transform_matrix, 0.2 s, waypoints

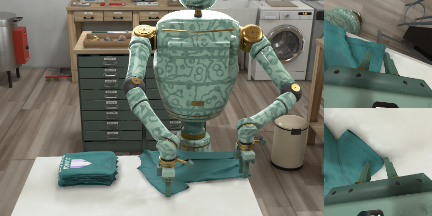R 537 -153 794, 0 0 -100, 100 -2 0, 34. L 405 173 794, -1 1 -100, 99 16 -1, 33. Base. Camera 2105 -239 1803, -92 4 -38, 4 100 1
right matrix: 0.019 1.000 0.003 0.537 1.000 -0.019 0.004 -0.153 0.004 0.003 -1.000 0.794; gripper: 0.034
left matrix: -0.157 0.988 -0.013 0.405 0.988 0.157 0.006 0.173 0.008 -0.012 -1.000 0.794; gripper: 0.033
base: 0.000 0.000 0.000

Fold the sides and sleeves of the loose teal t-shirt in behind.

right matrix: 0.019 1.000 -0.002 0.533 1.000 -0.019 0.003 -0.154 0.003 -0.002 -1.000 0.792; gripper: 0.025
left matrix: -0.166 0.986 -0.007 0.401 0.986 0.166 0.007 0.174 0.008 -0.005 -1.000 0.792; gripper: 0.023
